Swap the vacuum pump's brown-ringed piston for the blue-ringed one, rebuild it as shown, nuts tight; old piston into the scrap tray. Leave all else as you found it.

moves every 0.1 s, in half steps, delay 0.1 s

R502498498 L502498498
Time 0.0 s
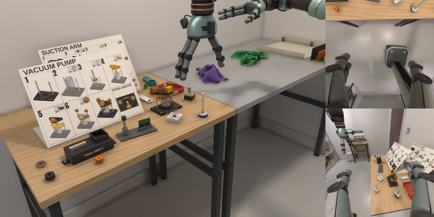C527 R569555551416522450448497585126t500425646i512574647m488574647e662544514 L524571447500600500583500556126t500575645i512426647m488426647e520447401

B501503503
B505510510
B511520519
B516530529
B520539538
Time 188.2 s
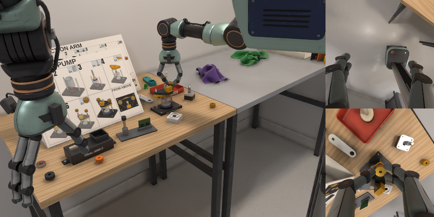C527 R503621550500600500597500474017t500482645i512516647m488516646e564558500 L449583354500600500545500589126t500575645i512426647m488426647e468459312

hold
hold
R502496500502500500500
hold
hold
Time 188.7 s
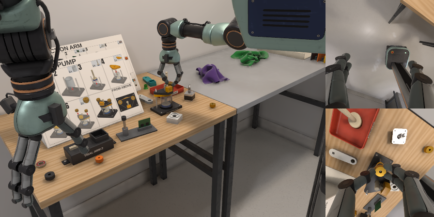C527 R503621551500600500593500464017t500482645i512516647m488516646e564558500 L449583354500600500545500589126t500575645i512426647m488426647e468459312

R502496500500500502500t500507498i500494498m500495499
Rt500503499i500498499m500498499
Rt500499500i500501500m500501500
Rt500498500i500502500m500502500
Rt500496500i500503500m500503500
Rt500496500i500504500m500504500
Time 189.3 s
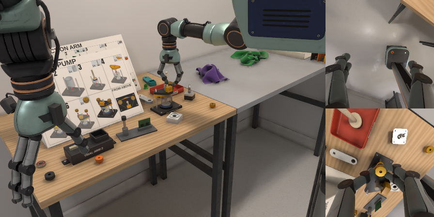C527 R503620551500600500593500464021t500481645i512519647m488519647e565558500 L449583354500600500545500589126t500575645i512426647m488426647e468459312

Rt500498500
Rt500499500i500503500
Rt500499500
hold
R502496498m500501500
R502480498500494500500
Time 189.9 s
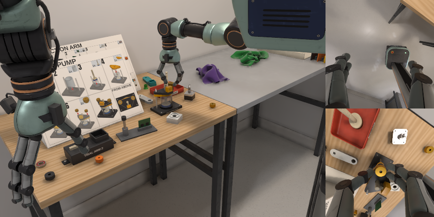C527 R503620551500600500593500464029t500477645i512523647m488522647e565558500 L449583354500600500545500589126t500575645i512426647m488426647e468459312

R502464498500486500500
R511462496500470500500t500499501
R523472494500454500500
R540482492500440500500t500499500i500500499
R551488488500430500500
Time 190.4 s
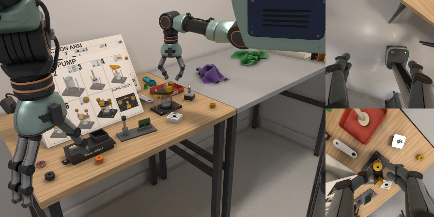C527 R507613550500600500600500495030t500476646i512523647m488523647e571558502 L449583354500600500545500589126t500575645i512426647m488426647e468459312

R555492486500426500500
R554494488500426500500
R554496488498426500500
R555498486498424500500
R555498486500424500500
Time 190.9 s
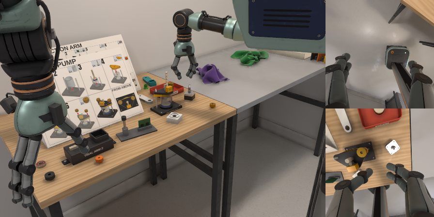C527 R521612546500600500580500560030t500476645i512523646m488523647e589558504 L449583354500600500545500589126t500575645i512426647m488426647e468459312

R555500486500426500500
R557502487500424498500
R554504488500424500500
R554508488500424500500
R552514488498424500500
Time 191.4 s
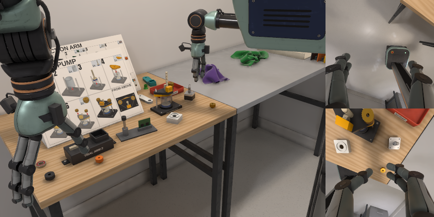C527 R534613543500600501525499597030t500476645i512523646m488523647e606551507 L449583354500600500545500589126t500575645i512426647m488426647e468459312

R551522488498422500500
R544528489500424500500
R540536490500424500500
R534540491500424500500
R526546492500424500500
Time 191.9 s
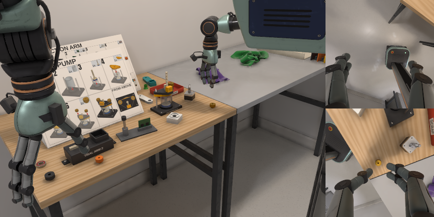C527 R545622541500600500457500590030t500476645i512523646m488523647e616546507 L449583354500600500545500589126t500575645i512426647m488426647e468459312

R519548495500426500500
R513544496500434500500
R509540497500442500500
R504530499500454500500
R502522498500466500500
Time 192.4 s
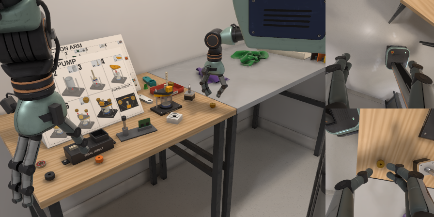C527 R548633540500600500416500554030t500476645i512523646m488523647e614552502 L449583354500600500545500589126t500575645i512426647m488426647e468459312

R500512498502480500500
R500504500502492500500
R502500498
hold
hold
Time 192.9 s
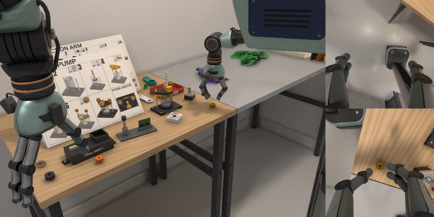C527 R548635540500600500411500546030t500476645i512523646m488523647e614553500 L449583354500600500545500589126t500575645i512426647m488426647e468459312

hold
R502520500500510500500t500502500i500499500m500498500
R502540500500518500500t500506498i500496499m500495498
R502546498500514500500t500502500i500499500m500498500
R500538498t500499500m500501500
R502522498m500502501
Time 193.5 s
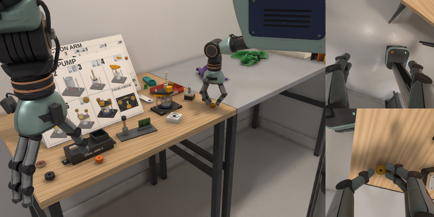C527 R548644540500600500416500553025t500478645i512521646m488521646e610558496 L449583354500600500545500589126t500575645i512426647m488426647e468459312

hold
hold
hold
Rt500504501i500496501m500495500
hold
Rt500504500i500495500m500494500
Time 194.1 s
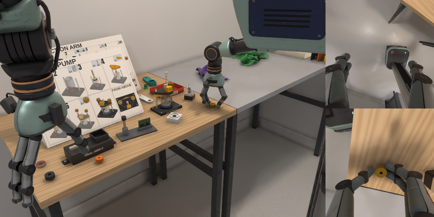C527 R548644540500600500415500553023t500479646i512519647m488519647e609559496 L449583354500600500545500589126t500575645i512426647m488426647e468459312

Rt500503500i500498500m500498500
Rt500505499i500497499m500497499
Rt500507498i500495498m500495498
hold
Rt500506497i500495498m500494498
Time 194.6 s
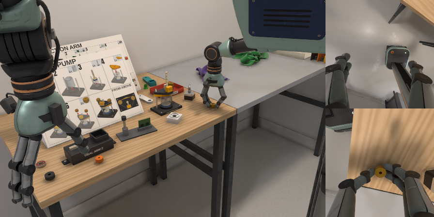C527 R549644540500600500415500553018t500482646i512517646m488517647e609559496 L449583354500600500545500589126t500575645i512426647m488426647e468459312

Rt500507497
R500498498i500494499m500493498
Rt500507498
hold
R502494500
